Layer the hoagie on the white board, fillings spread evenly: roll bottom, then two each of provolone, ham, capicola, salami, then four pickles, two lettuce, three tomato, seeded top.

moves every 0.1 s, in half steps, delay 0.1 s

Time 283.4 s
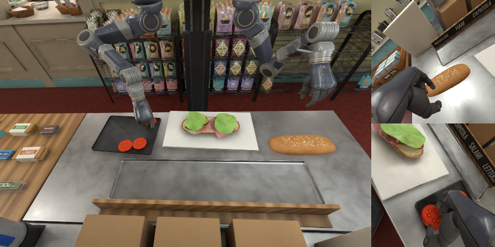C548 R450653393491597523538524411029t516517607i516579607m506544573r490541565l478539559e385582454 L614616382499600500494500600017t515476624i515431625m506457574r490460566l479461560e606623458

R502502529502536501500
R503502527501536503500
R502502524501536503500e508528509
R502502520500534500500i500496500e508524507
R500502516500520500500e505514507
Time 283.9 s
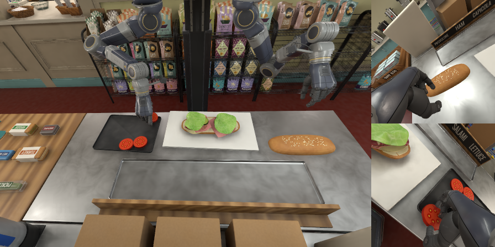C548 R451653399498597524506524403029t516517606i516580608m506544573r490541565l478539559e387590460 L614616382500600500494500600017t515476624i515431625m506457574r490460566l479461560e606623458

R498502515502508501500
hold
hold
Rm500500499
Rr500500499
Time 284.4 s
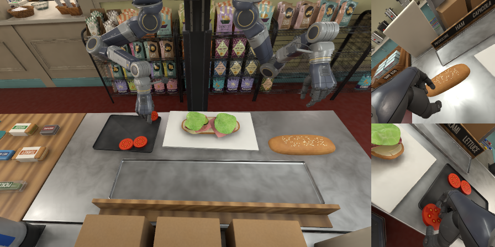C548 R451653401500597524497524403030t516517607i516580608m506544572r490541565l478539559e388592461 L614616382500600500494500600017t515476624i515431625m506457574r490460566l479461560e606623458

R500502504500500500500l501500499
R499500506491500499500t499500502i500497502r499500500l501500500
R498498511479500500500t499496506i500500505m500500501r500500501
R499496513474500501500t499494507i500503507m500500502r500500502l500500501
R500496512474500501500l500500501
R501500510479500500500t500497503i500504505
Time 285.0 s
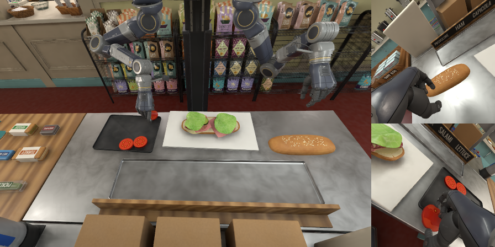C548 R451653402500600509497509400037t515511613i515582614m506544574r490541565l479539559e388593469 L614616382499600500494500600017t515476624i515431625m506457574r490460566l479461560e606623458

R501504510487500499500t500498502
Ri500503503
Ri500502502
hold
hold
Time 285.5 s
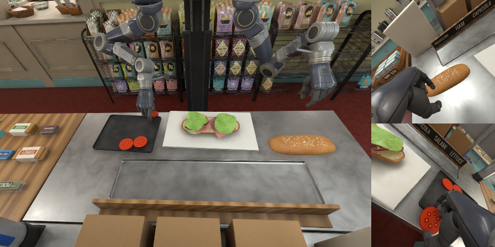C548 R451652403500600500497500400040t515509615i515584618m506544574r490541566l479539559e389594478 L614616382500600500494500600017t515476624i515431625m506457574r490460566l479461560e606623458

R500502504498494499500t500498503i500504503e493482500
R499500506494486499500t500499502e484462507
R498502508488480497500t500499502i500504503e485450514
R498504508483476497500e485444519
R498504508482472499500e486446524
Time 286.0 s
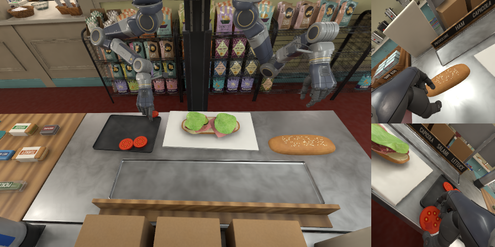C548 R451652403502600492509492401043t515508618i514589621m506544574r490541566l479539559e387587480 L614616382500600500494500600017t515476624i515431625m506457574r490460566l479461560e606623458

R498504508480470498500i501500500e497460533
R499502506481472496500i501498498e505476540
R499502506483474497500
R500500504489484498500
R499500502497494498500i500499499
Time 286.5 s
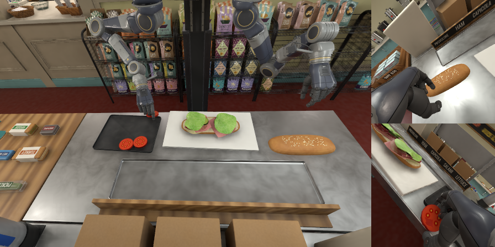C548 R451653404507597477533476409043t515508618i516587619m506544574r490541566l479539559e387579489 L614616382500600500494500600017t515476624i515431625m506457574r490460566l479461560e606623458

hold
hold
R502496501
R502492501
hold
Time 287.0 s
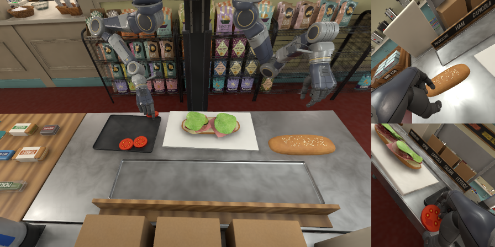C548 R451653404509597477534475409042t515508618i516586619m506544574r490541566l479539559e387578490 L614616382500600500494500600017t515476624i515431625m506457574r490460566l479461560e606623458

R499498502
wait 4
Rt500505493i500495492
hold
Rt500504492i500495492
Rt500504498i500497500
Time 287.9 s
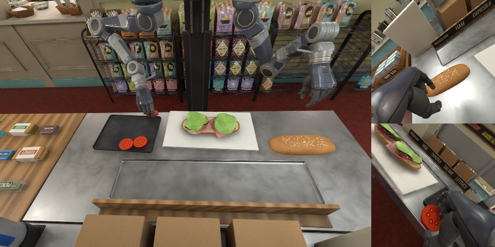C548 R451653404509597477534475409037t515511613i516583613m506544574r490541566l479539559e387578490 L614616382500600500494500600017t515476624i515431625m506457574r490460566l479461560e606623458

Rt500508499i501491499m500500498r500500498l500500499
Rt500512499i501487497m500500497r500500497l501500497
Rt501513498i502486495m500500497
Ri501492497m500500497r500500497l501501497
Rt501509494i501494496m500500497r500500497l501500498
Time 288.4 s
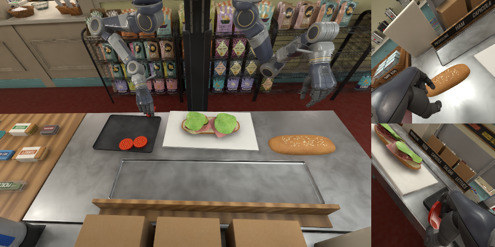C548 R451653404509597477534475409024t515519610i516572609m506544572r490541563l479539557e387578490 L614616382500600500494500600017t515476624i515431625m506457574r490460566l479461560e606623458

Rt501505495i501497498m500500497l500500498
R500496500502500501500t500502496i500500498m500500497r500500497l500500498
R500490496505500503500t500504498i500498499m500500497l500500498
R502486485511500504500t500504499i500498500m500500497l500501498
R503482474518500506500t500502499i500498500m500499498r499501499l500501500
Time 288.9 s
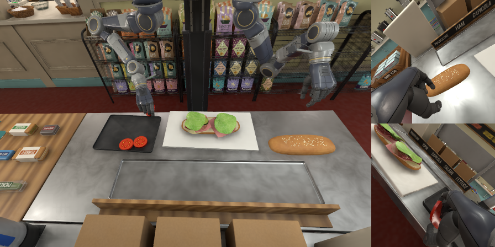C548 R451652403508597479534477409021t517522606i517570607m506545568r490540559l479540554e385576486 L614616382500600500494500600017t515476624i515431625m506457574r490460566l479461560e606623458

R504482465521500508500m500499501r499501501l500501501
R504482456520500509500t499502500m500498502r500500502l500500502
R505484452518500508500t498493501i498510500m500500508r500499505l500499504
R506486457513500505500i498513501m500500509r500499503l500499503
R505492475t499493501i498513501m499501509r500500502
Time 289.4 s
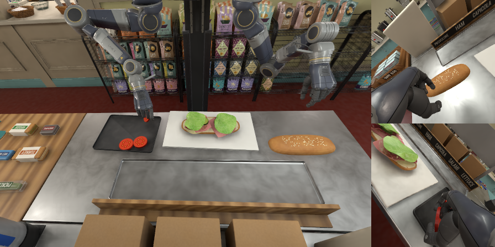C548 R452648394501600497535497406020t516522606i517570607m506544569r490541561l478540555e383556453 L614616382500600500494500600017t515476624i515431625m506457574r490460566l479461560e606623458

R501496494i499509500m499500506r500500502l500500502
Rt500498501i500501500m500499500
Ri500496500m500499497r500500502
Rr500500502l501500501
Rm500500498
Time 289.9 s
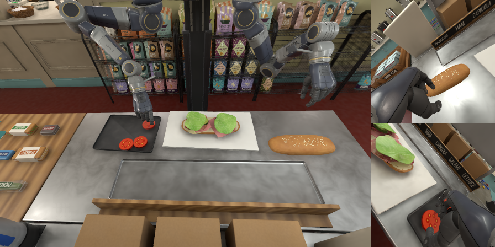C548 R453646390500600499535499406032t516515608i515582608m506543576r490540565l478539558e385553447 L614616382500600500494500600017t515476624i515431625m506457574r490460566l479461560e606623458

Ri500499500e497508505
Re491526520
Re488544532
Re490556538
Re491556539
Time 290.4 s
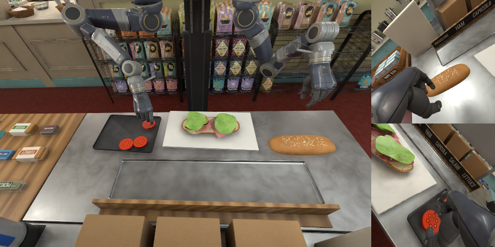C548 R453647390500600499535499406031t516515608i516579608m506543575r490540566l479539559e383558451 L614616382499600500494500600017t515476624i515431625m506457574r490460566l479461560e606623458

Re495560541
Re499564541
Re507570541
Re511572541
Re516574540
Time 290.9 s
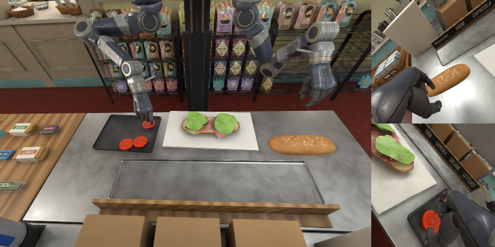C548 R453646390500600499535499406031t516515608i516579608m506543575r490540566l479539559e383575462 L614616382500600500494500600017t515476624i515431625m506457574r490460566l479461560e606623458

Re522574538
Re530576536
R500498500500498500500t499496506i499506509e530564529
R498498499500490500500t500493510i500504509e510522510
R494500499500480500500
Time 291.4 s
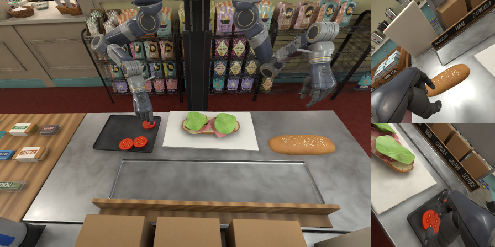C548 R453646390500600499536499407035t515513611i515583614m506543575r490540566l479539559e389595473 L614616382500600500494500600017t515476624i515431625m506457574r490460566l479461560e606623458

R492500498502472501500t500496504i500502503
R490498494502468501500t500499501
R490498494500466500500
R490496494500468500500
R493496496500472500500
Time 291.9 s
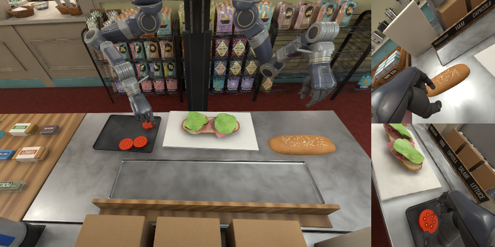C548 R450646389500600500558500419042t515508618i515586619m506543575r490540566l479539559e385584468 L614616382500600500494500600017t515476624i515431625m506457574r490460566l479461560e606623458

R497498498498480499500
R497500501498490499500
hold
R501498503
hold
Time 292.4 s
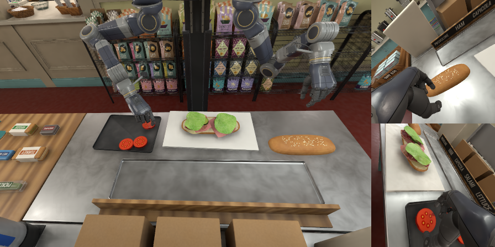C548 R449646388500600499570500429042t515508618i515586619m506543575r490540566l479539559e384580466 L614616382500600500494500600017t515476624i515431625m506457574r490460566l479461560e606623458

hold
hold
R499500502
hold
R498502503
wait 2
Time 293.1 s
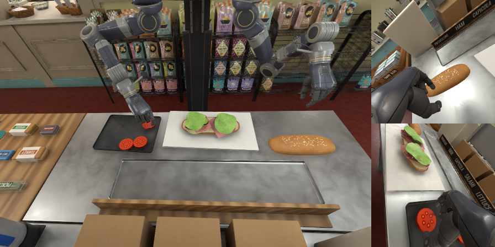C548 R449646388500600499570500429042t515508618i515586619m506543575r490540566l479539559e384580467 L614616382500600500494500600017t515476624i515431625m506457574r490460566l479461560e606623458

R502508501502500501500
R503520499
R501526498502500501500
R500526500e503508490
R499522502
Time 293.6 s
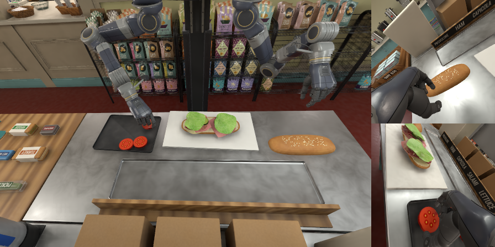C548 R449651388499600501570501428042t515508618i515586619m506543575r490540566l479539559e384582465 L614616382500600500494500600017t515476624i515431625m506457574r490460566l479461560e606623458

R499514502
hold
hold
hold
R498514503t500505493i500495492
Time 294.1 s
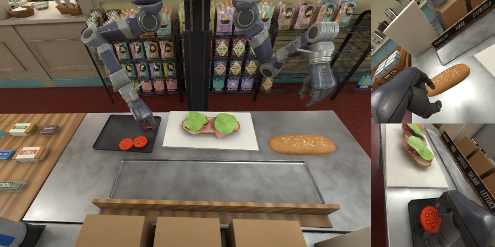C548 R450652388500600500570500428042t515508617i515585618m506543575r490540566l479539559e385583465 L614616382499600500494500600017t515476624i515431625m506457574r490460566l479461560e606623458

R498520503t500506492
R498522503t501507493i501495493
R501516503t500503500i501497500
R500514504t500508499i501491499m500500498r500500498l500500499
R500514504t501512498i502486497m500500497r500500497l500500497
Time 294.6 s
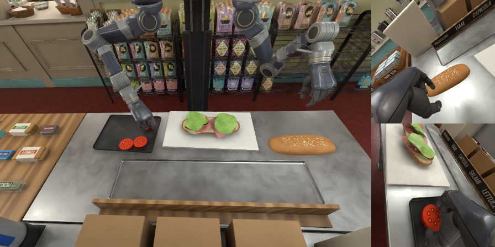C548 R449654388499600500570501428035t515513610i515582610m506543575r490540566l479539559e385584465 L614616382500600500494500600017t515476624i515431625m506457574r490460566l479461560e606623458

Rt501514497i502485496m500500497
R499512502503500502500i502488497m500500497r500500497
R499506502514498512500t502511497i502491497m500500497r500500497l501501498
R502500501524498523500t502507498i501494498m500500497l501501498
R503496499528500528500t501503499i500498500m500500497r500500497l501501498
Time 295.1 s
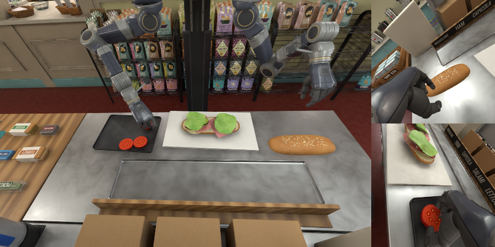C548 R449655388491599509570513429027t516517607i517575606m506543569r490540561l479540555e385582456 L614616382500600500494500600017t515476624i515431625m506457574r490460566l479461560e606623458

R503494499526500527500t500501499i499501501m500500497r500501498l500500498
R502496501518500517500m500501500r500501500l500500501
Rm500500503r500501503l500499503
Ri500500501m500500505r500500504l500499504
hold
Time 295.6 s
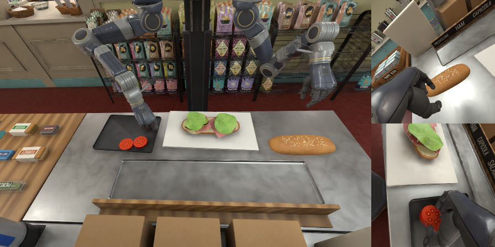C548 R450653388479595522567530432028t516517607i516576606m506544570r490541562l479540557e386577445 L614616382500600500494500600017t515476624i515431625m506457574r490460566l479461560e606623458

Rm500500503r500500502l500500502
R496500502
R491498504499500502500
R480500502
R467500504500502500500r500499501e493492519
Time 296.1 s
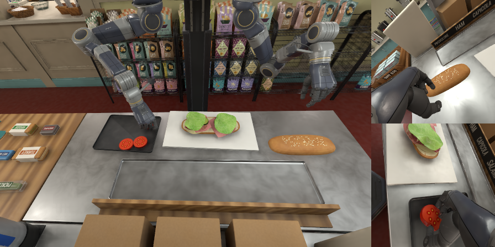C548 R448653388479595521567530432029t516517607i516578607m506544573r490541564l479540558e386577445 L614616382499600500494500600017t515476624i515431625m506457574r490460566l479461560e606623458

R446500506500504500500e490488533
R428500505500504500500e488488544
R420500507500504500500e490486545
R421500510
R421500512500504500500
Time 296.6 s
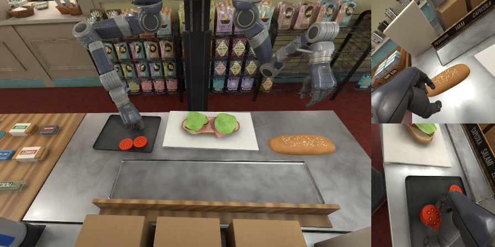C548 R429653389480596521565529430029t516517607i516578607m506544573r490540565l479540558e383574458 L614616382500600500494500600017t515476624i515431625m506457574r490460566l479461560e606623458

R422500515
R424500520502504501500
R425500526e499494541
R426500531500504500500e501492547
R432500537
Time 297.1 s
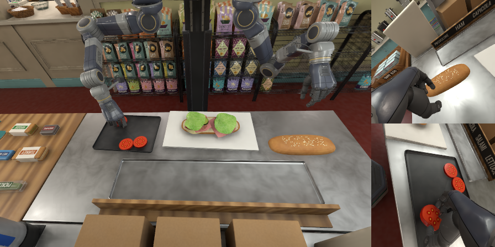C548 R410653394481595523563530428029t516517607i516578607m506544573r490540565l479540558e382573469 L614616382500600500494500600017t515476624i515431625m506457574r490460566l479461560e606623458

R447498536498502499500
R461498531495500497500
R473498526492500493500
R484498521491500492500
R491498511t500501500
